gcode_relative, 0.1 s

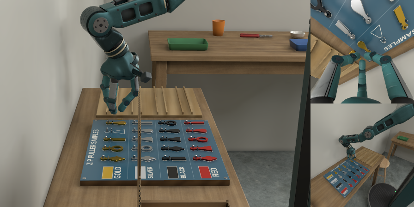R 513 136 858, 11 -12 -99, 95 29 7, 12, tips 0 -15 153, 12 7 152, -12 7 152. Base. Camera 461 1393 1302, -4 -94 -33, -100 4 2

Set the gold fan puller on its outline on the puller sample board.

G91 G1 X-0.9 Y0.1 Z0.1 A0.9 B-0.6 C-8.9 S11.8
